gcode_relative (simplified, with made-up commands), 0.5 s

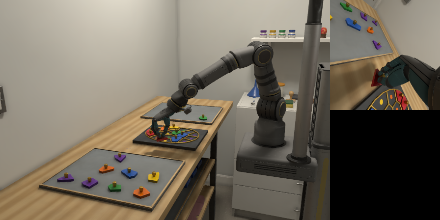R 466 288 74, 6 -5 -100, 90 43 3, 3, tips 13 30 104, 21 44 105, 5 48 106. Base. Camera 29 1360 512, 35 -90 -28, -93 -36 -2

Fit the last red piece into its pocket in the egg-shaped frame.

G91 G1 X51.0 Y-100.6 Z0.5 A-5.1 B1.2 C33.0 S0.0
M100 (middle) 0.1 -1.3 -0.6
